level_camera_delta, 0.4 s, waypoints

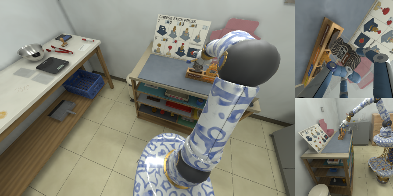R 352 475 632, 24 74 63, 25 -67 70, 62, tips 0 28 102, 39 22 147, -39 22 147. Base. Camera 1436, 0 82 58, 100 0 0

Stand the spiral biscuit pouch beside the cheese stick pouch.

R500500500500500500498t500500500i498499499m501499499 B500500500
